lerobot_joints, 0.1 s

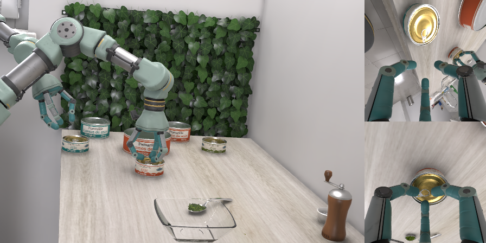R joints 137 11 121 84 10 79 134, 401 -557 42, -3 -1 -100, 71 -70 -1, 27, tips 0 -22 133, 19 11 133, -19 10 133. L joints 141 -9 -109 97 -47 34 52, 335 -270 106, 6 -60 -80, 90 -32 30, 44, tips 0 30 146, 25 -15 146, -26 -15 147. Torso joints 194. Camera -889 -1479 523, 82 52 -22, 55 -83 10
{"right_j1.pos": 137.0, "right_j2.pos": 10.9, "right_j3.pos": 121.0, "right_j4.pos": 84.1, "right_j5.pos": 9.7, "right_j6.pos": 78.8, "right_j7.pos": 134.3, "right_grip.pos": 19, "right_thumb_x.pos": 0.0, "right_thumb_y.pos": -21.6, "right_thumb_z.pos": 132.6, "right_index_x.pos": 18.6, "right_index_y.pos": 10.7, "right_index_z.pos": 132.6, "right_middle_x.pos": -18.8, "right_middle_y.pos": 10.5, "right_middle_z.pos": 133.0, "left_j1.pos": 140.6, "left_j2.pos": -8.5, "left_j3.pos": -109.0, "left_j4.pos": 97.1, "left_j5.pos": -47.1, "left_j6.pos": 33.5, "left_j7.pos": 51.6, "left_grip.pos": 31, "left_thumb_x.pos": 0.0, "left_thumb_y.pos": 30.0, "left_thumb_z.pos": 146.5, "left_index_x.pos": 25.4, "left_index_y.pos": -14.6, "left_index_z.pos": 146.1, "left_middle_x.pos": -25.9, "left_middle_y.pos": -15.0, "left_middle_z.pos": 146.8, "t1.pos": 193.6}

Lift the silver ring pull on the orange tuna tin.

{"right_j1.pos": 136.3, "right_j2.pos": 11.0, "right_j3.pos": 121.2, "right_j4.pos": 84.7, "right_j5.pos": 10.8, "right_j6.pos": 77.6, "right_j7.pos": 134.2, "right_grip.pos": 19, "right_thumb_x.pos": 0.0, "right_thumb_y.pos": -21.3, "right_thumb_z.pos": 132.7, "right_index_x.pos": 18.8, "right_index_y.pos": 11.4, "right_index_z.pos": 132.7, "right_middle_x.pos": -18.9, "right_middle_y.pos": 10.5, "right_middle_z.pos": 133.0, "left_j1.pos": 140.6, "left_j2.pos": -8.5, "left_j3.pos": -109.0, "left_j4.pos": 97.1, "left_j5.pos": -47.1, "left_j6.pos": 33.5, "left_j7.pos": 51.6, "left_grip.pos": 31, "left_thumb_x.pos": 0.0, "left_thumb_y.pos": 29.7, "left_thumb_z.pos": 146.7, "left_index_x.pos": 25.8, "left_index_y.pos": -14.7, "left_index_z.pos": 146.2, "left_middle_x.pos": -25.5, "left_middle_y.pos": -14.7, "left_middle_z.pos": 146.2, "t1.pos": 193.6}
